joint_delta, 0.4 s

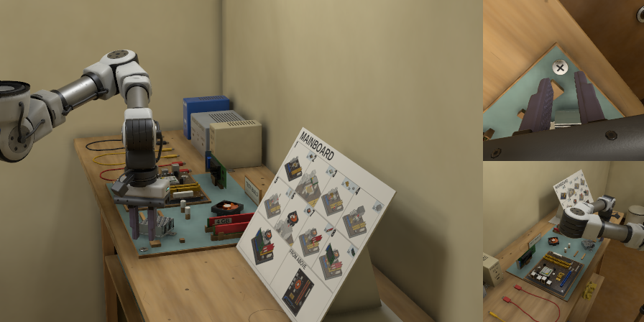R joints -39 104 90 140 82 80 20, 511 -160 43, 1 1 -100, -87 49 0, 26. Torso joints 563. Camera 227 -1751 728, 29 91 -31, 95 -30 0

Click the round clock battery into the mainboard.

R520497511494509496492500
